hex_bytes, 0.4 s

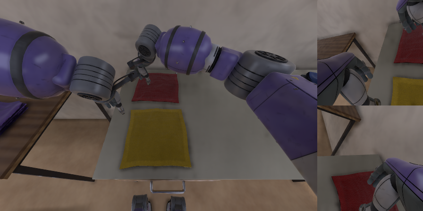R -70 336 432, 17 99 3, -60 8 80, 49, tips 15 15 124, 21 78 125, 4 79 125, -13 79 121. L -161 336 260, 12 99 0, 65 -8 -76, 48, tips 15 -15 124, 21 -78 125, 4 -78 125, -13 -79 122. Base. Head 0 52. Camera 1263, 0 78 62, 100 0 0

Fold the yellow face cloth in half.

7D666A8677ED8468AD9228018288028007EC8008007E98018007D78008068218518177D889193B8027E68007FF81B8007FC81B80280281D7F9800800800800800
